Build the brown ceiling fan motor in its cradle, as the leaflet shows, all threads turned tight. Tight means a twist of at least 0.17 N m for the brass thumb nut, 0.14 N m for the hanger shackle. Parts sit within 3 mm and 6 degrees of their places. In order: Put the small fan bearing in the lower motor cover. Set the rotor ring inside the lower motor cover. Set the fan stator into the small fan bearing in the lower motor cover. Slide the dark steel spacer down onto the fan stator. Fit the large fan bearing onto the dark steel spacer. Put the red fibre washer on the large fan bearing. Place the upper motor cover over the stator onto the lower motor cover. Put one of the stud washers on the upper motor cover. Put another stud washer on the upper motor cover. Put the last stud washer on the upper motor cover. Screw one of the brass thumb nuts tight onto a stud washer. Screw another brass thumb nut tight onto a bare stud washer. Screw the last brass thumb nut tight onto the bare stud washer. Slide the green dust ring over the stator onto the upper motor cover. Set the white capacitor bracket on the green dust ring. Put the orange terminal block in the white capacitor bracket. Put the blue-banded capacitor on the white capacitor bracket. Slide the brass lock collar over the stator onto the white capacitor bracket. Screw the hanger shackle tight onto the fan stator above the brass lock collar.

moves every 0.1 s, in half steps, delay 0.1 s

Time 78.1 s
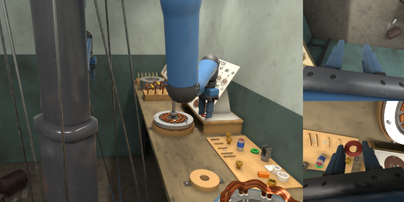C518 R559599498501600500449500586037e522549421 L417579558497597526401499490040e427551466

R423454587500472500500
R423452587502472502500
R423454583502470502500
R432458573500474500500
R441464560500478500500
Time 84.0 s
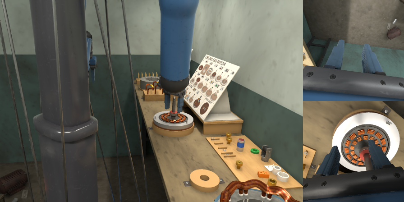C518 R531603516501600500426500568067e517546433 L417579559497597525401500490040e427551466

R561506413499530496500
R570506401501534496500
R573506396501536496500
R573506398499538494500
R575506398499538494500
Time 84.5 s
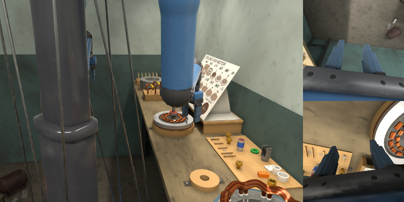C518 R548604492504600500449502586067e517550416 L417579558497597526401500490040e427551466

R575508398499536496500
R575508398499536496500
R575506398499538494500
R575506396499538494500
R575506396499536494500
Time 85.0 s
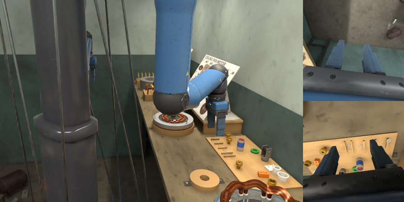C518 R568606464508600498483504599067e511551401 L417579559497597525401500490040e427551466

R575506396499536494500
R575508396499538494500
R577506397497536493500
R577506397497536495500
R579506397499538496500
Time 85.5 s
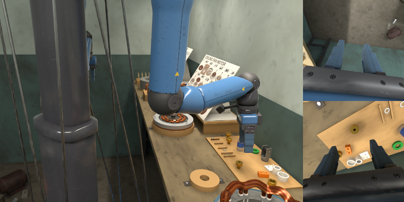C518 R589607436511599494519504598067e508551401 L417579558497597525401500490040e427551466

R578506395499538494500
R576506392499538494500
R572506391499540494500
R566504390499544494500
R557504384499546494500
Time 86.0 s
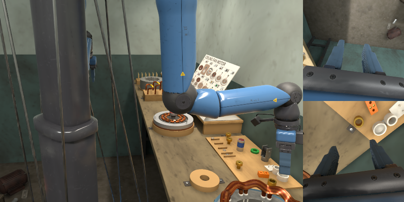C518 R609608407512599490554502584067e518551404 L417579558497597525401500490040e427551466

R548506380497546495500
R539506376497542495500
R527504373497536495500
R515504372497532497500
R505504370496530499500
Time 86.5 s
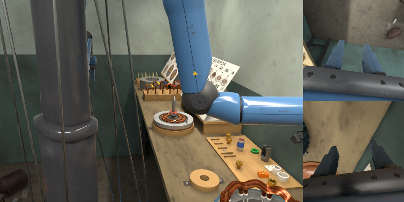C518 R618610373511598484582500557067e531549399 L417579558497597525401500490040e427551466

R495504370496530499500
R486504372496530499500
R478504374494532499500
R471504374494532499500
R468504374496532499500
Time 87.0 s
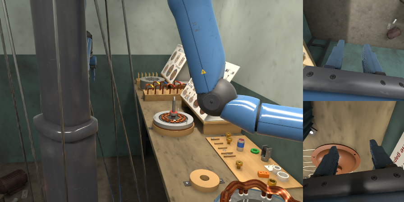C518 R614611339506597478596501529067e539546389 L417579558497597525401500490040e427551466

R467504375496532499500
R468504382496532499500
R474504398496526499500
R478504417496522499500
R484506443498516500500
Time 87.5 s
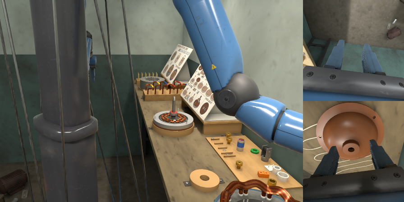C518 R605612306500597474600500499067e546539372 L417579558497597526401500490040e427551466

R490508465498510500500
R496516483
R498524491
R499518496
hold
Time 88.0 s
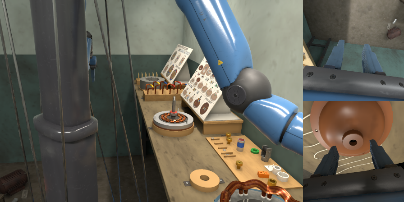C518 R604615301498596474600500495067e548536368 L417579559497597525401499490040e427551466

hold
hold
R497518497502498500500
R497534495
R499534496
R498528498
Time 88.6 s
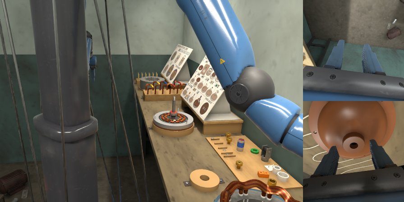C518 R603619301499597474600500496067e549535366 L417579559497597525401499490040e427551466

hold
R500506498
hold
R498502498500500498460
R498502498500500498460
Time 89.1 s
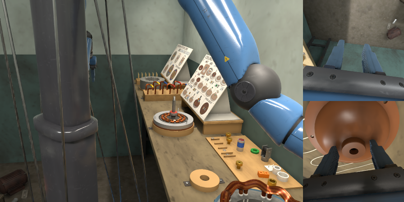C518 R603622300499597474600500496067e551533365 L417579558497597525401499490040e427551466

R498504498502500500460
hold
R500502498500500500460
R498502500500500500490
R498502500500500500490
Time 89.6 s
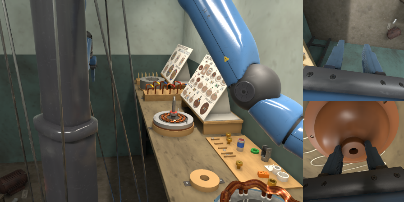C518 R603622300499597475600500496048e551533365 L417579558497597526401499490040e427551466

R498502498500500500490
hold
hold
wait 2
R500484498
R500460498
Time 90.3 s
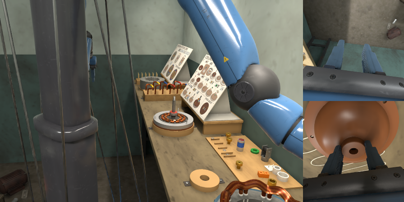C518 R603622301499597475600500496048e550533365 L417579558497597526401499490040e427551466

R500432498
R498412498
R498402498
R498402498
R498404502
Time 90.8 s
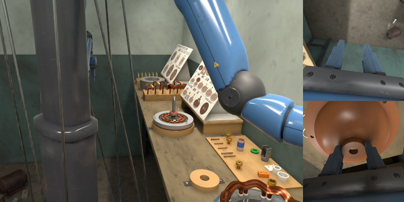C518 R603600301499597475600500496048e546538369 L417579558497597526401499490040e427551466

R499410506
R498430516
R499452524500498500500
R498474526500494500500
R500486527500488500500
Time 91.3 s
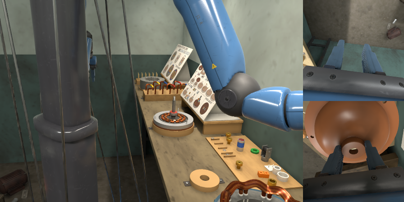C518 R603581305500597475600500497048e545539371 L418579558497597526401499490040e427551466

R500492543500482500500
R500492562500476500500
R498496580500474500500
R499498592500472500500
R500498597500472500500
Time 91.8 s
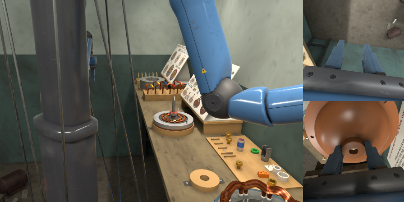C518 R604580322505597475598500518048e540544381 L418579558497597526401499490040e427551466

R500498597500472500500
R499498594500472500500
R499498594502472500500
R499498594502472500500
R498500596500472500500
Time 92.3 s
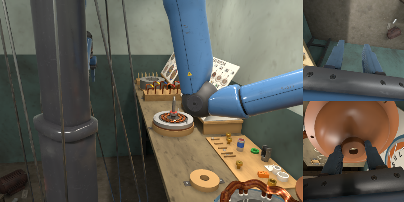C518 R605579350511597477590500544048e530549394 L418579558497597526401499490040e427551466

R498500596500472500500
R498498596500472500500
R496498596502472500500
R495498595502470500500
R491498594500470498500
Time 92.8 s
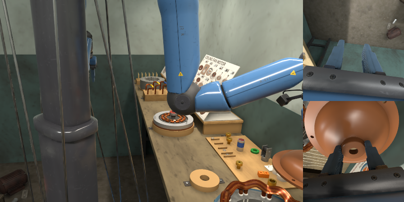C518 R605579378516597481574501567048e521551401 L418579559497597525401499490040e427551466

R488498596500472498500
R484498595502472500500
R482498594502470500500
R480498594500470500500
R478498594500470500500
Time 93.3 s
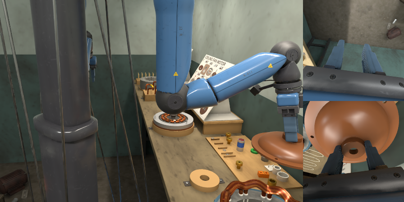C518 R602578405522597486552500585048e513551403 L417579558497597525401499490040e427551466

R475498593502470500500
R470500594502470500500
R468500593502470500500
R466498593502470500500
R463498590502470500500
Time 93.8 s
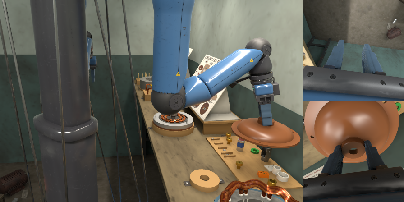C518 R594578431524597493526500597048e510551402 L417579558497597525401499490040e427551466

R461498590500470500500
R457498589500470498500
R455498588502470498500
R451498587502470500500
R447498586502472502500
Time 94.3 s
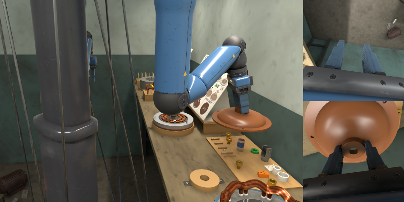C518 R583577457526597501497500600048e511551402 L418579559497597525401499490040e427551466

R446498584500472500500
R446498582500470500500
R442498581502470500500
R440496583502472500500
R438498580502472500500
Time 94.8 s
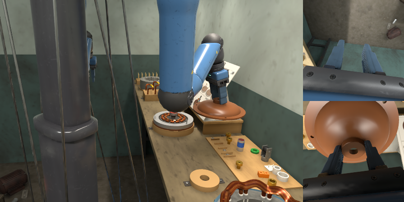C518 R569577480524597507469500595048e515551407 L418579559497597525401499490040e427551466

R438498580502472500500
R438498580500472500500
R437496580500472500500
R437496580502470500500
R437496580502470500500
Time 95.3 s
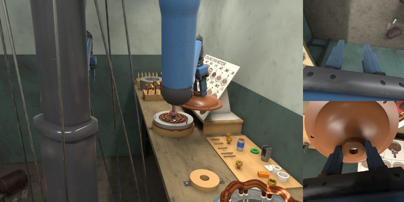C518 R552576502521597514445500583048e517550418 L417579559497597525401499490040e427551466

R439496578500472500500
R439496576500472500500
R442496573502474500500
R446496564502476500500
R461496546502480500500
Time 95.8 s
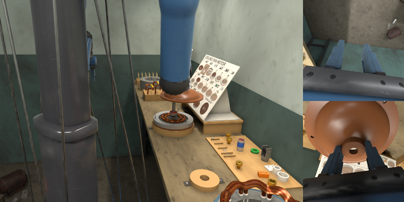C518 R535576526516597519423500564048e516545436 L417579559497597525401499490040e427551466

R475498527500486500500
R484504517500492500500
R487512513
R490530508
R493544503
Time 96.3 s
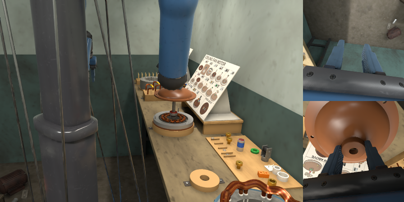C518 R530580532515597520419500559048e515544440 L417579558497597525401499490040e427551466

R497540497
R497526495
R497512495
hold
hold
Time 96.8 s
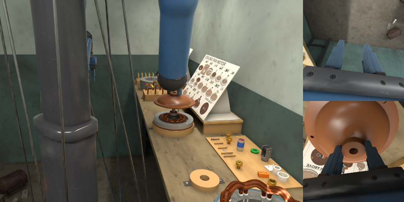C518 R530587532514597520419500559048e515544438 L417579559497597525401499490040e427551466

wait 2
R499498496
R499500496
R498504498
R498506498
R499508496
R497508495
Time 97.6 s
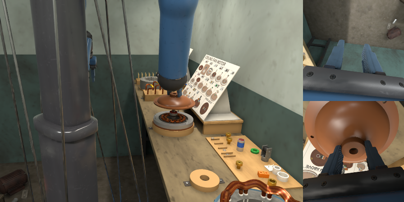C518 R530588532515597520419500559048e515544438 L417579559497597525401499490040e427551466

R497508497
R498508498
R499508496
R497508495
R497508497
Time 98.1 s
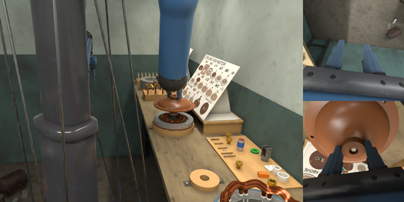C518 R530591532515597520419500559048e515545438 L417579559497597525401499490040e427551466

R497508497
R499508496
R499510496
R497508497
R497508497
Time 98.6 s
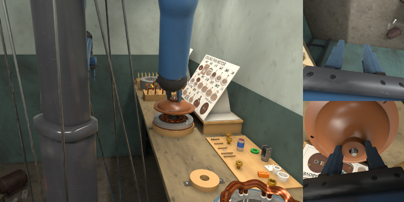C518 R530595532515597520419500559048e515545437 L417579559497597525401499490040e427551466

R497508495
R499508496
R498508498
R498508498
R497506495
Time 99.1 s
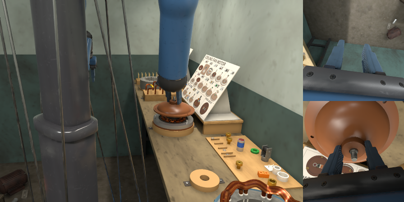C518 R530598532515597520419500559048e515545437 L417579559497597525401499490040e427551466

R497508495
R497508497
R498508498
R498508498
R497508495
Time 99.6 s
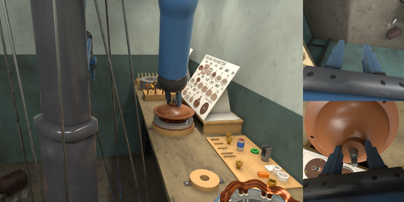C518 R530601532515597520419500559048e515545437 L417579559497597525401499490040e427551466

R497508495
R497508497
R498506498
R498506498
R499508496
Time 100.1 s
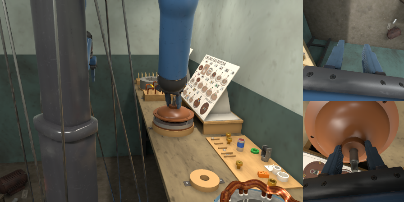C518 R530603532515597520419500559048e515545437 L417579559497597525401499490040e427551466

R497508495
R497508495
R497508497
R498508498
R498508498
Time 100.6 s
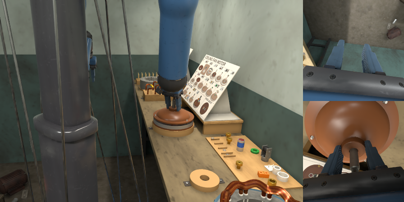C518 R530607532515597520419500559048e515545437 L417579559497597525401499490040e427551466

R497508495
R497508495
R497506495
hold
hold
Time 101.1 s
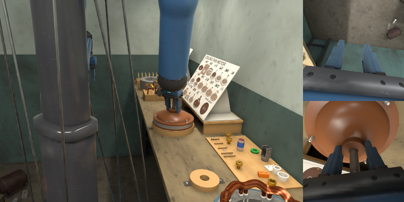C518 R530609532515597520419500559048e515545437 L417579558497597526401499490040e427551466

R499504496500498500510
R499504496500498500509
hold
R498502498
R498498498
R497482497
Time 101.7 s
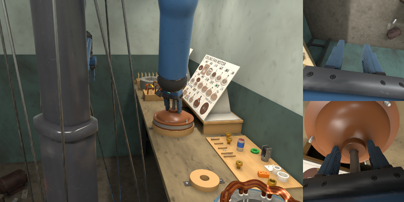C518 R530609532514597520419500558057e515545437 L417579558497597525401499490040e427551466

R495466493
R486464478
R477474464
R486488454
R506498448
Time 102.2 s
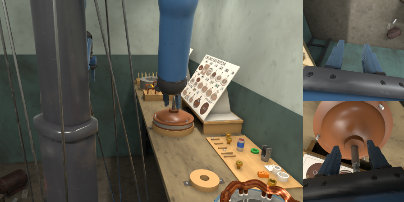C518 R528602528514597521418500558057e514546432 L417579559497597525401499490040e427551466

R540502442
R570502438
R589504432
R597504426
R602504421
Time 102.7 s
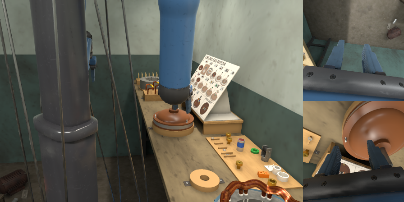C518 R541602512514597521418500558057e516550418 L417579559497597525401500490040e427551466

R600502422
R590502428
R580502438
R560504454
R537502472
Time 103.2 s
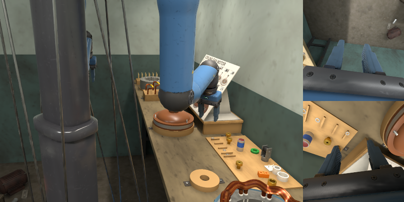C518 R567602492514597521418499558057e516551408 L417579558497597526401500490040e427551466

R516500485
R503500495
hold
hold
hold
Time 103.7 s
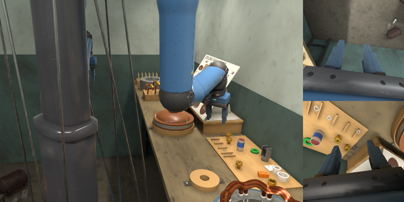C518 R573602488514597520418500558057e516551407 L417579558497597525401499490040e427551466

B500501500
B502509505
B505523513
B508537520
B509545524
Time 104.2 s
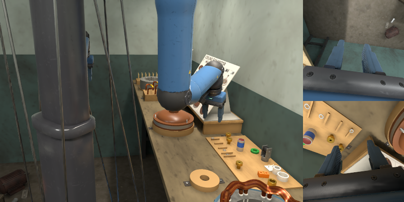C518 R568602495513597522417499556057e513551412 L411578561495596526401499487040e423551469

B509543523
B507534518
B504517510
hold
hold
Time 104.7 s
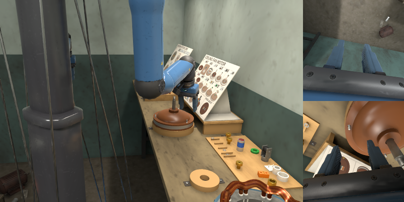C518 R547602519514597521414501550057e499551431 L385581575496597524402500481040e405551481

hold
hold
hold
hold
hold
